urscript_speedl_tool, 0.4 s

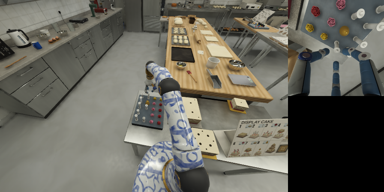R 48 652 622, 0 100 -1, -99 0 15, 39, tips 0 -28 146, 24 14 146, -24 14 146. Base. Camera 801, 0 76 65, 100 0 0

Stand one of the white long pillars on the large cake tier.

speedl(in_tool([0.000, 0.002, 0.009, 0.00, 0.00, 0.00]), a=5)
rq_move(184)
set_thumb([0.000, 0.000, 0.000])
set_index([0.000, 0.000, 0.000])
set_middle([0.000, 0.000, 0.000])
set_base([0.000, 0.000, 0.000])
